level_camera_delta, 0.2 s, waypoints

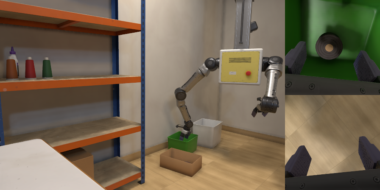R 1008 421 1833, -11 86 50, 98 0 20, 94. L 416 726 2092, -21 96 18, 65 0 76, 94. Base. Camera 871, 0 14 99, 100 0 0

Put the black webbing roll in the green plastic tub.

R500500500 L500447503507501508500 B500500500
